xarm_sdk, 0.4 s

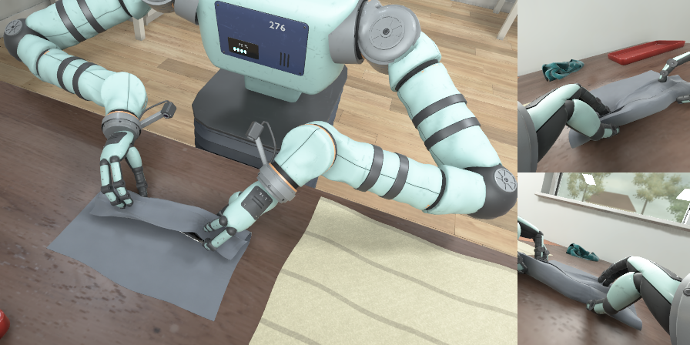R 502 -70 27, 41 58 -71, 86 0 51, 35, tips 13 12 105, 18 60 105, 4 61 105. L 501 71 21, 7 -57 -82, -100 0 -8, 18, tips 13 -18 105, 18 -39 104, 4 -56 106. Base. Camera 839 237 519, -69 -20 -70, -37 92 9
right.set_servo_cartesian([501.8, -69.7, 27.5, 144.3, -29.7, 109.8])
right.set_gripper_position(373)
right.move_thumb(12.9, 12.5, 104.6)
right.move_index(17.8, 60.0, 105.2)
right.move_middle(3.8, 60.9, 105.4)
left.set_servo_cartesian([501.1, 70.8, 21.2, -174.5, -34.9, -92.9])
left.set_gripper_position(187)
left.move_thumb(13.1, -17.6, 104.9)
left.move_index(17.6, -39.3, 104.5)
left.move_middle(4.0, -56.4, 105.7)
base.move(0.0, 0.0, 0.0)

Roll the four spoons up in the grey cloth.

right.set_servo_cartesian([501.3, -69.8, 25.5, 145.1, -30.0, 109.4])
right.set_gripper_position(222)
right.move_thumb(13.0, 20.0, 104.7)
right.move_index(17.9, 52.0, 105.3)
right.move_middle(3.9, 52.9, 105.4)
left.set_servo_cartesian([501.1, 70.4, 19.3, -174.8, -34.9, -92.8])
left.set_gripper_position(31)
left.move_thumb(13.8, -32.5, 101.7)
left.move_index(16.4, -34.0, 102.5)
left.move_middle(4.0, -50.6, 103.8)
base.move(0.1, 0.0, 0.0)
